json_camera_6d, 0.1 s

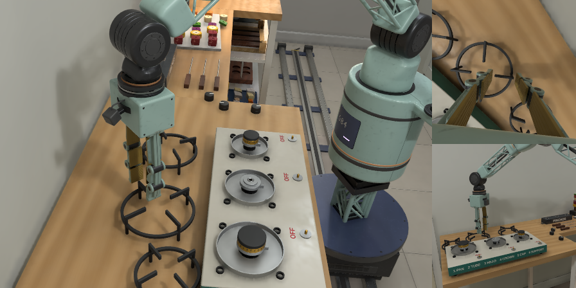R -161 82 1011, -7 81 58, -62 -49 61, 62. Base. Camera 743, 7 -81 -59
{"arm": {"position": [-0.161, 0.082, 1.011], "rotation": [-0.781, 0.320, -0.536, -0.621, -0.493, 0.610], "gripper": 0.062}, "base": [0.000, 0.000, 0.000]}

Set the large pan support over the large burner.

{"arm": {"position": [-0.161, 0.083, 1.011], "rotation": [-0.781, 0.320, -0.536, -0.621, -0.493, 0.610], "gripper": 0.045}, "base": [0.000, 0.000, 0.000]}
